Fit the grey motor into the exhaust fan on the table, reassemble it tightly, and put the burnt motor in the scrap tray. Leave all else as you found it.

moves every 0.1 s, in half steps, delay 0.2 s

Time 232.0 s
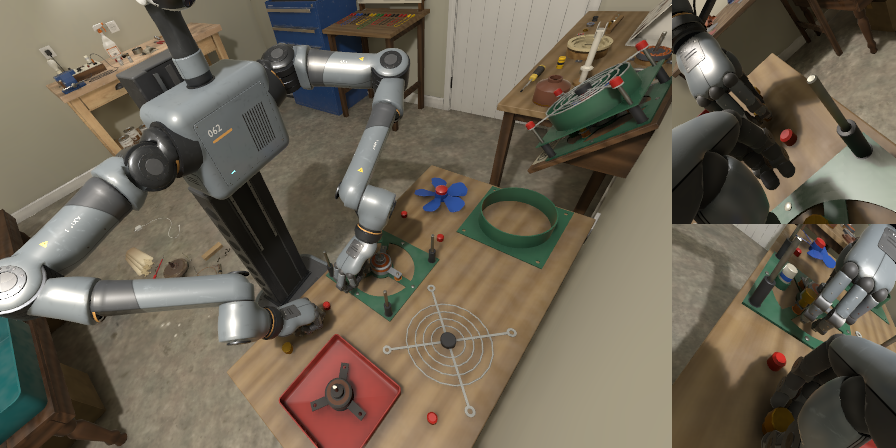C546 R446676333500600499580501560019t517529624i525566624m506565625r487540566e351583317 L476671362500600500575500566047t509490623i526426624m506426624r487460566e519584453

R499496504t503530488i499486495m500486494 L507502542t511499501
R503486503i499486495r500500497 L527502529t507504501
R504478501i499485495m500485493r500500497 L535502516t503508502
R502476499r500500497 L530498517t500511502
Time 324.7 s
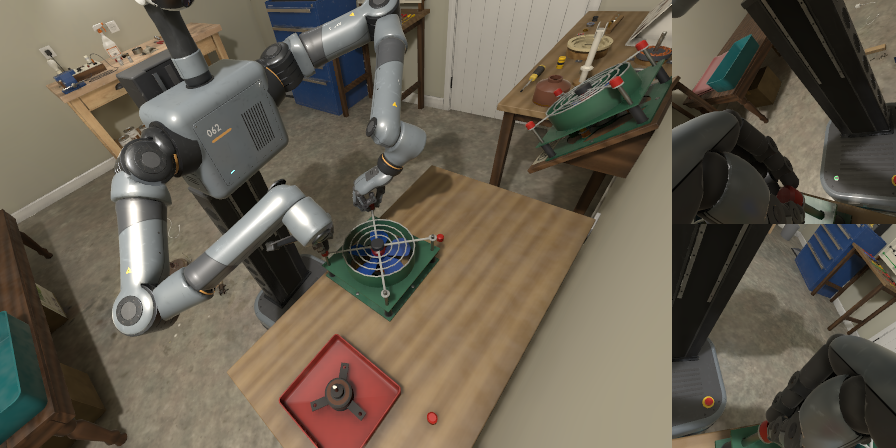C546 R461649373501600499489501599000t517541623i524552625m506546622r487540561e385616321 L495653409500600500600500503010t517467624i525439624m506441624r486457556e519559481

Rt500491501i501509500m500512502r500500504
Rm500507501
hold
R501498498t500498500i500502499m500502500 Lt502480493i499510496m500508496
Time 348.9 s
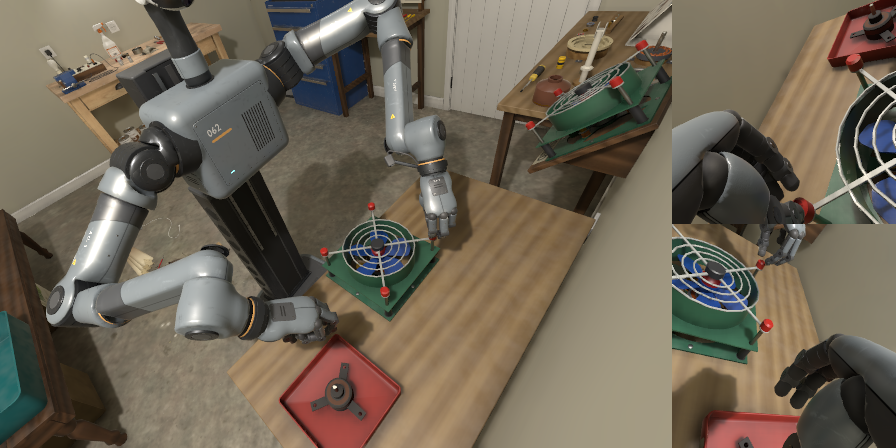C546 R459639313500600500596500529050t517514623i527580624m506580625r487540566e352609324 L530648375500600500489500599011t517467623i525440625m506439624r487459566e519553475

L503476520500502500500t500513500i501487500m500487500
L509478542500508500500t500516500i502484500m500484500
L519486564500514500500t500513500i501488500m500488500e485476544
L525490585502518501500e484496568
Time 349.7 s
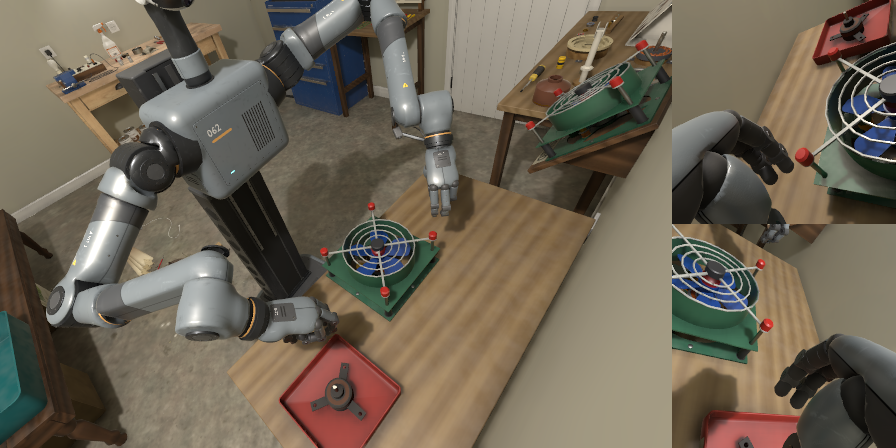C546 R459639313500600500596500529050t517514623i527580624m506580625r487540566e352609325 L536643394500600500502500600050t517486624i527420625m506420624r487459566e514549492

L527488602500520500500
L522490581502516501500
L518494559502512501500
L509498532
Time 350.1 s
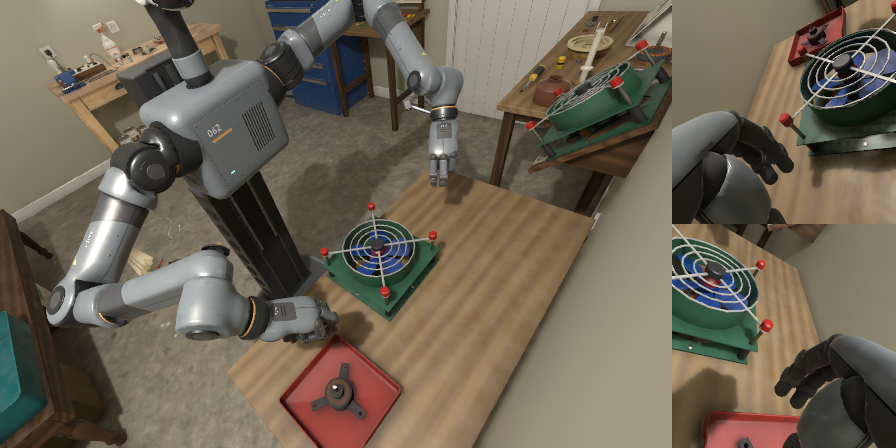C546 R459639313500600500596500529050t517514623i527580624m506580625r487540566e352609324 L541640417500600499518501598050t517487624i527420625m506420624r487459566e507552509

L504500509502502501500
L500500500
hold
hold
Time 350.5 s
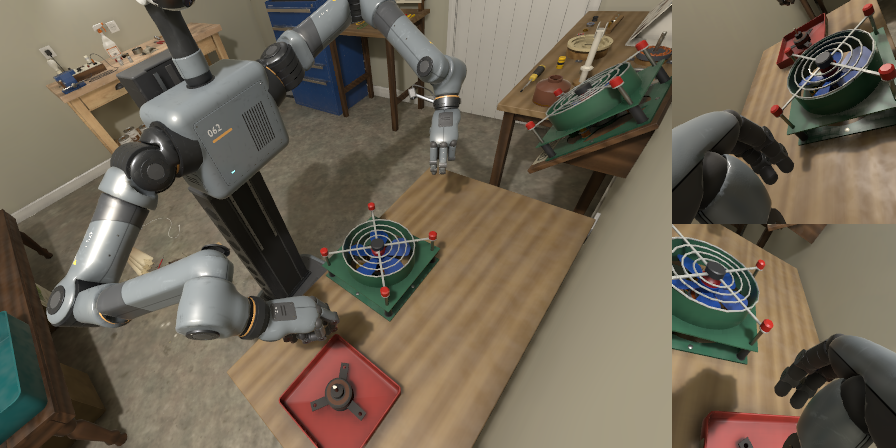C546 R459639313500600500596500529050t517514623i527580624m506580625r487540566e352609324 L544639425500600499523500597050t517487624i527420625m506420624r487459566e504553512

hold
hold
hold
hold
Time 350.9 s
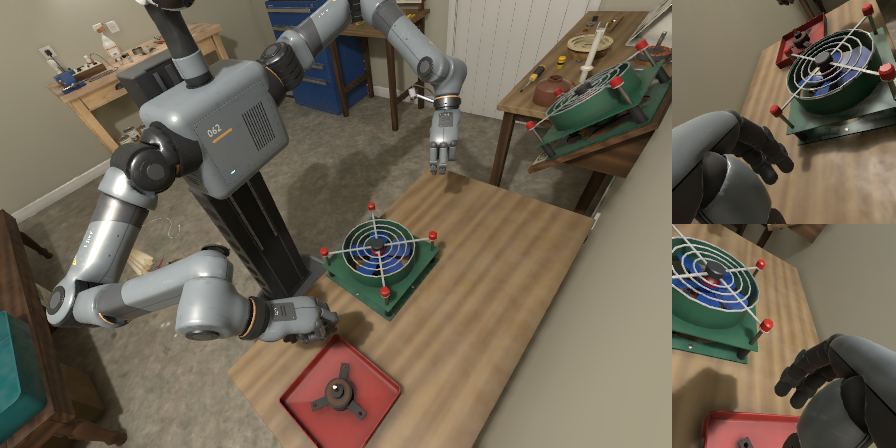C546 R459639313500600500596500529050t517514623i527580624m506580625r487540566e352609324 L544639425500600500523500597050t517487624i527420625m506420624r487459566e505553512

hold
hold
hold
hold
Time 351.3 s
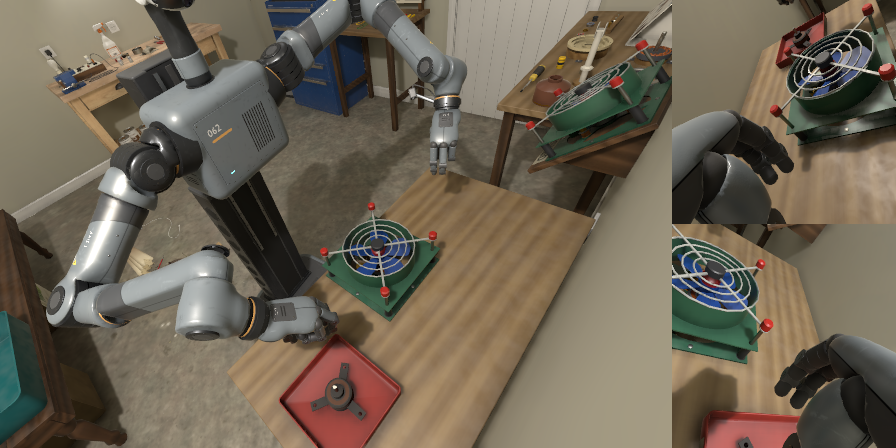C546 R459639313500600500596500529050t517514623i527580624m506580625r487540566e352609324 L544639424500600500523500597050t517487624i527420625m506420624r487459566e505553512

done
